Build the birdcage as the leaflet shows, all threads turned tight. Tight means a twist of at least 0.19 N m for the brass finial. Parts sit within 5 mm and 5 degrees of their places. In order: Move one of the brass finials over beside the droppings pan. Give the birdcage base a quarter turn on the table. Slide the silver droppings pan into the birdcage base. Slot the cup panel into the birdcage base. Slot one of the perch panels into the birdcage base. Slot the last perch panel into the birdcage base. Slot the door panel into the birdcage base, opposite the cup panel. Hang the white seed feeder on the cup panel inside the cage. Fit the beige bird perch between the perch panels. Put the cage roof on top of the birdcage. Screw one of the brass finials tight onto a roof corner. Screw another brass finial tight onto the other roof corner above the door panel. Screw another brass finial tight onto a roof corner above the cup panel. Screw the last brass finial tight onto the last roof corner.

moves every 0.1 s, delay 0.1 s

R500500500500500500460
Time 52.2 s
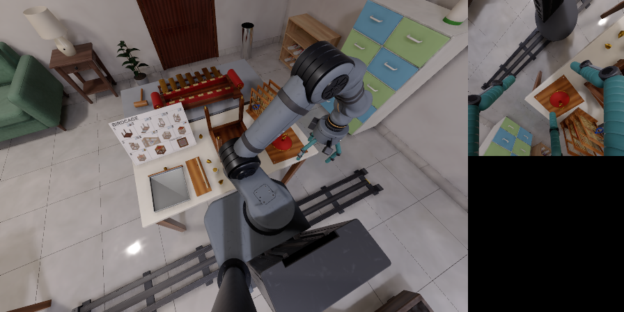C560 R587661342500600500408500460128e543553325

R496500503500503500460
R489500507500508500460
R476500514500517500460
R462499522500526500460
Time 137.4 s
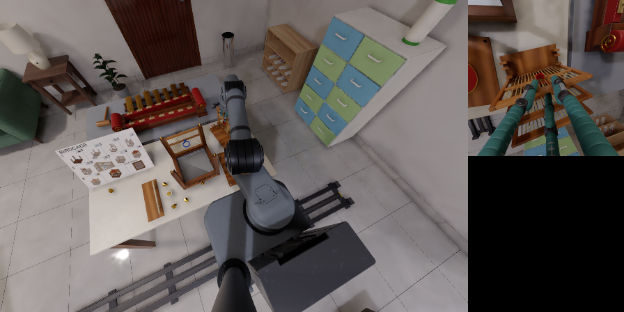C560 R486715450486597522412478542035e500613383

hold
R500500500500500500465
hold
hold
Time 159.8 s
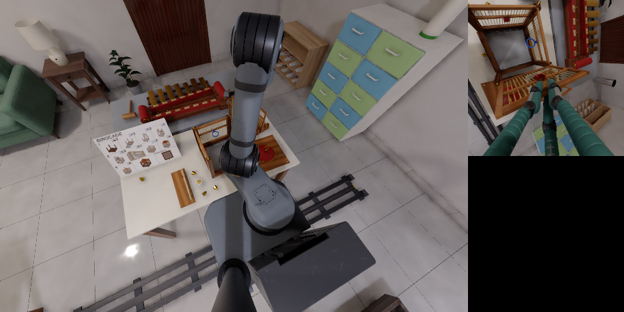C560 R507651407479587544422458546013e511544335

R500505500
R500505500
R500504499
R501504497
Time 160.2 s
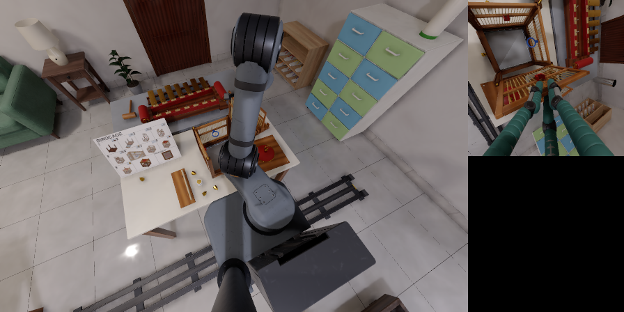C560 R507654407479587544422458546013e511545337

R501504498
R501504499
R500503500
R500502500
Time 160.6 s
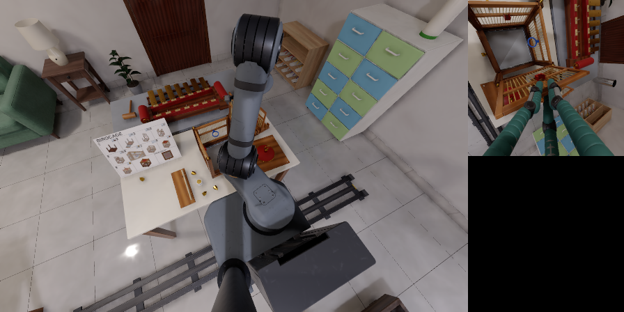C560 R507655406479587544422458546013e511546337

hold
hold
hold
R500503500
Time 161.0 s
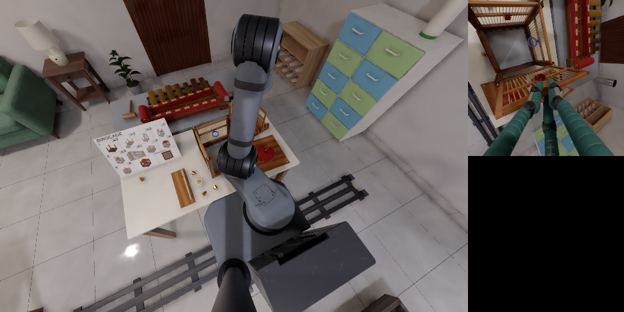C560 R507656406479587544422458546013e511546338

R500507501
R499514502499500499500
R498520503
R498529502499500499500
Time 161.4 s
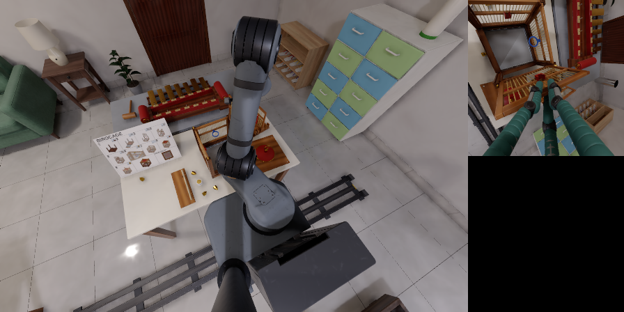C560 R507660407480588543421459546013e511548341

R499536501
R500544500
R500548500
R500550500
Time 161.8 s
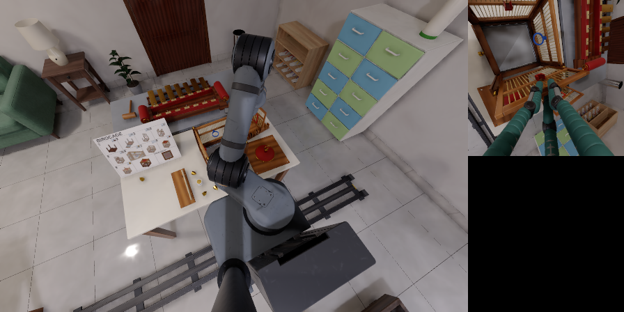C560 R507677407479588542421459546013e512558348

R500549500
R500544499
R500537499
R500526500
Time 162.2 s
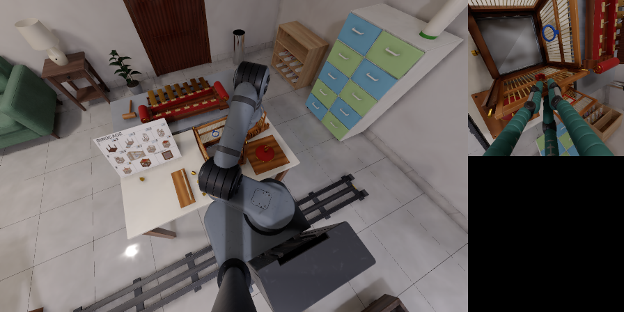C560 R507697407480588542421460546014e513577353

R500516500
R500508500
R500504500500500500518
R500502500
